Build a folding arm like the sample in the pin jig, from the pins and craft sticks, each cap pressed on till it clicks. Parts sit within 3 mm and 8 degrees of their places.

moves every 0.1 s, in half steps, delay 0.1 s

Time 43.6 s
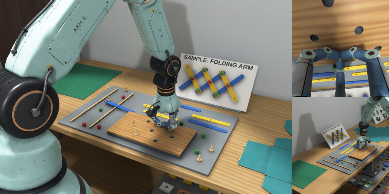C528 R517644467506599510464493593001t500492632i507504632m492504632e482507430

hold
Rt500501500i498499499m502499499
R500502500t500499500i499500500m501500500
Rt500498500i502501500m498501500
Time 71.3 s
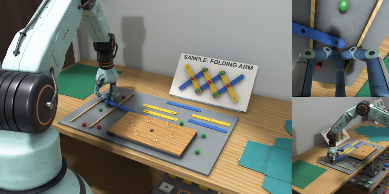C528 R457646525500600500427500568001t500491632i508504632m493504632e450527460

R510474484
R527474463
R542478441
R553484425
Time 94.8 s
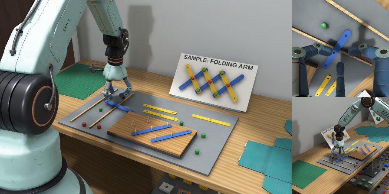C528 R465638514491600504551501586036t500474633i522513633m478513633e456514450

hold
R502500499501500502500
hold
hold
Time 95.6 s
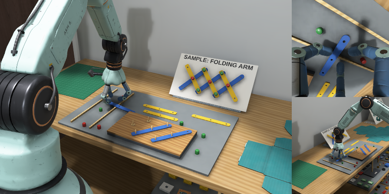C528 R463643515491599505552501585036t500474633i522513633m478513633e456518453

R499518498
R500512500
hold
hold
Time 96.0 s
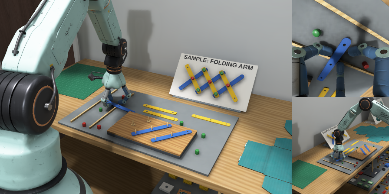C528 R463646515491599505552500585036t500474633i522513633m478513633e456520455

hold
Rt500507500i495496500m505497500
R500498500t500513500i489493500m511494500
Rt500501499i498499499m502499499
Rt500501498i497498497m503498497
R500494500500502500500t500502497
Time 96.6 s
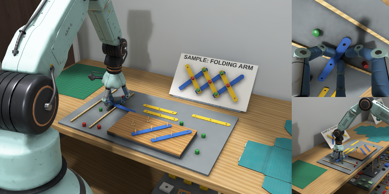C528 R463646515491599505552500585022t500480634i516510633m484510633e456520455

R502486499t500504499i497498499m503498499
R503478495500506500500t500503502i498499502m502499502
R507472489497516500500t500503502i498499502m502499502
R515470480497530500500t500503501i497498501m503498501
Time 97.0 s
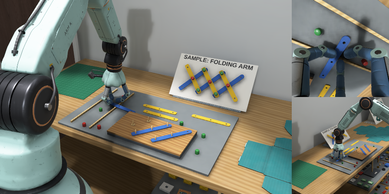C528 R463643515491599505554500584017t500483632i514508631m486508631e456518453

R522470470496544501500t500501499i498499499m501499499
R527474463493556501500t500503498i496498498m504498498
R530480461493562501500t500501499i499499499m501499499
R530486458493564501500t500502499i497498498m503498498
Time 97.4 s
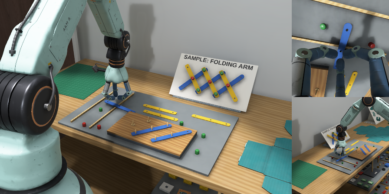C528 R468637509492600505578503563012t500486632i512507632m488507631e458512448

R532488457494564499500i498499499m502499499
R532490457493564498500
R530494458493566498500t500499501i501501501m499501501
R530496458494566499500t500501500i499499500m501499500
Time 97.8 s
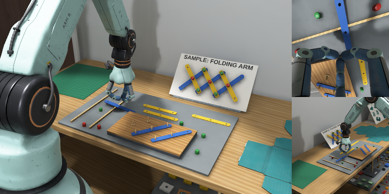C528 R475634499494600504598505519006t500487631i509505630m491505630e460506443

R530496458494564499500t500500501i502501502m498501502
R532498457494564499500t500500501
R532500457496564498500
R530502458496564498500
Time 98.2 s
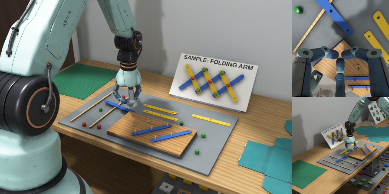C528 R482634490496600502595504469008t500487632i510506632m490506632e463503439

R530504458496566498500
R532504457496566498500
R532506460498562497500
R527508463498556497500
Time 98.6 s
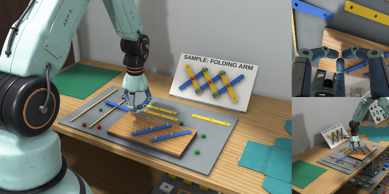C528 R489634480498600501569502428009t500487632i511506632m489506632e466501435

R522510470498548497500
R515512478499534498500
R510512487497520500500
hold
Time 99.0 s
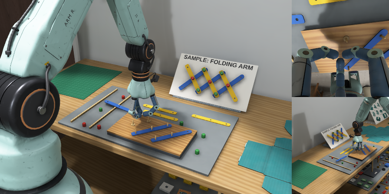C528 R494637473500600501539501408010t500487632i511506632m489506632e469501433

hold
R500500500
hold
R500498500t500494500i506503500m495503500
R497490502500494500500t500487500i512507500m489507500
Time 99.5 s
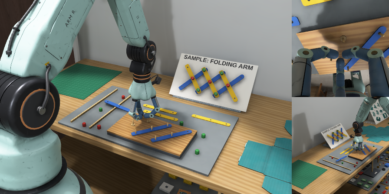C528 R494638473500600499536500407010t500487632i511506632m489506632e470502433

R493484508500486500500
R488484520501470502500
R481488531502452503500
R477492536502442503500
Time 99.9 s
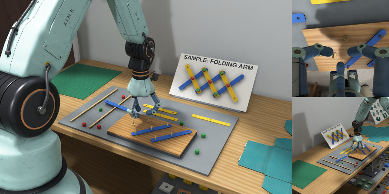C528 R493635475499600500547500412034t500475632i522512632m479513632e468501433

R476496537503438500500
R475498540504436502500
R473500540504434502500
R474500538504434502500
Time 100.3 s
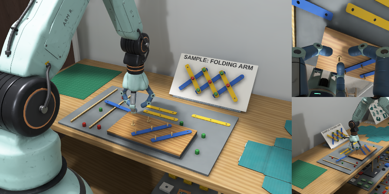C528 R487633483498600501582502443036t500474632i523513632m478513632e466502436

R474502538504436502500
R475504540504436502500
R475504540504436502500
R474504538504436502500
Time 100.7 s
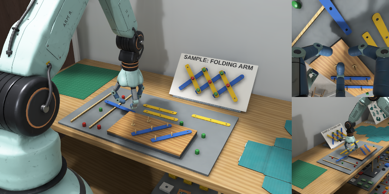C528 R482634492496600502599504489036t500474632i523513632m478513632e463504440

R474506538506436501500
R475506540506436501500
R475508540506434501500
R474510538506436501500
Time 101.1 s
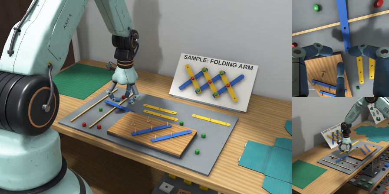C528 R476635500494600503593504537036t500474632i523513632m478513632e461508444

R476512537506438501500
R479510535507444499500
R483512526506454501500
R486512518504468502500
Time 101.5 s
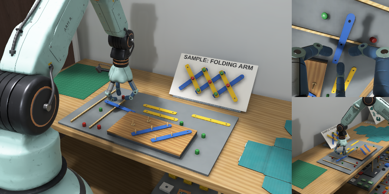C528 R471637509493600504566502575036t500474632i523513632m478513632e459512448

R492512512503480500500
R497508505502490499500
R500502503
hold
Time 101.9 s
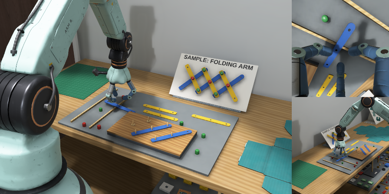C528 R469640512492600504552500586036t500474632i523513632m478513632e458515451

hold
R492504503
R485508510501500502500
R480514513
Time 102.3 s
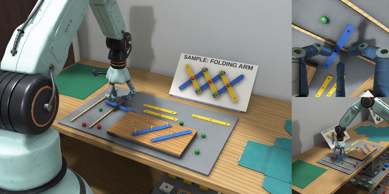C528 R467640512492600505552500586036t500474632i523513632m478513632e458515451

R482518509
R488522504
R497522502
R500518500
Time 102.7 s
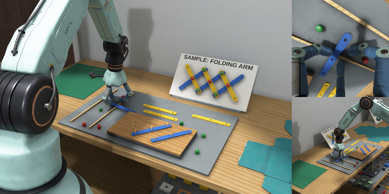C528 R464644514491600505552500586036t500474632i523513632m478513632e457518453

R500510500
R500504500
hold
hold
R500500500t500507500i495497500m504497500
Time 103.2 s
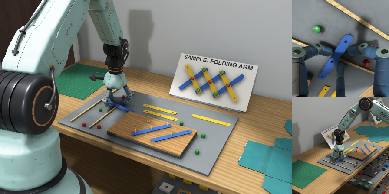C528 R464646514491600505552500586036t500474632i523513632m478513632e457520454

Rt500513500i490494500m510494500
R500502500i490494500m510494500
Rt500500499i498499499m502499499
Rt500501499i497498498m503498498
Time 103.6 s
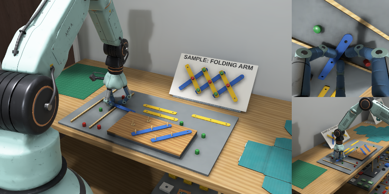C528 R464646514491599505552500586017t500485632i515509633m485509633e457520454

Rt500498500i499500500m501499500
Rt500501500i496498499m504498499
Rt500501499m503498499
Rt500500501i500500501m500500501
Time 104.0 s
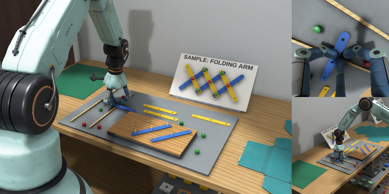C528 R464647514491599505552500586014t500484632i513507632m488507632e457520454

Rt500502499i498499499m502499499
Rt500500501i500500501m500500501
Rt500502499i497498499m503498499
Rt500500501i500500501m500500501
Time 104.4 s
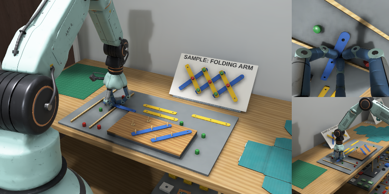C528 R464647514491599505552500586010t500485632i511506631m490506631e457520454

Rt500502499i497498499m502499499
Rt500500501i499500500m500500501
Rt500501501i501501501m498501501
R500498500
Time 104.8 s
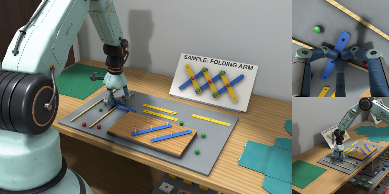C528 R464647514491599505552500586007t500486632i509505631m491505631e457520454

R500492500i502501501
R500486500
R502478496500506500500
R507474489498516501500
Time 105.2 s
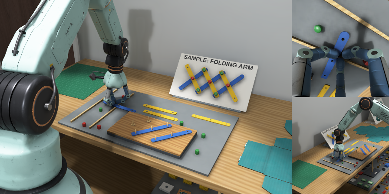C528 R464645514491599505552500586010t500487633i511506632m489507632e457519454

R514472479496532501500
R520470471494546499500
R524474463494554499500
R527480460493560501500
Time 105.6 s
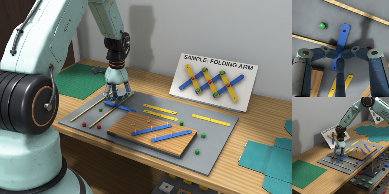C528 R467639510492600505570502572010t500487633i511507632m489507632e458513449

R529484459493564501500
R528488458494566499500
R529492456494566499500
R529494456494566499500
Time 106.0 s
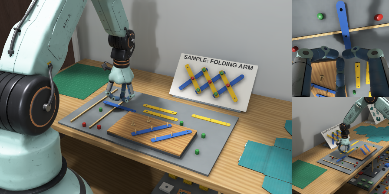C528 R473635501494600504595504532010t500487633i511507632m489507632e460508444

R528496458494564499500
R526496459494564499500
R528498458494566499500
R529500456496566498500
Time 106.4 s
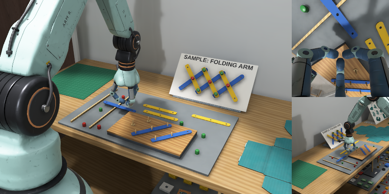C528 R480634492496600503598505483010t500487633i511507632m489507632e462504440

R529500456496564498500
R528502458496566498500
R527504460496564498500
R526506459496562498500
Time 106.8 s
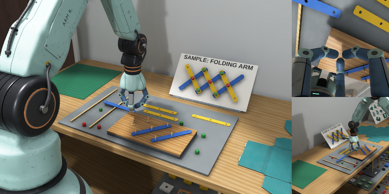C528 R486634482498600502578503437010t500487633i511507632m489507632e465501435

R524508463498556497500
R521510468498548497500
R514512479499534498500
R508512488499520498500
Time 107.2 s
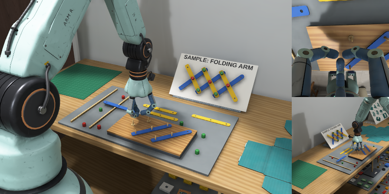C528 R491636474499600501545501410010t500487633i511507632m489507632e468500433

R503506495499510498500
R500502497
hold
hold
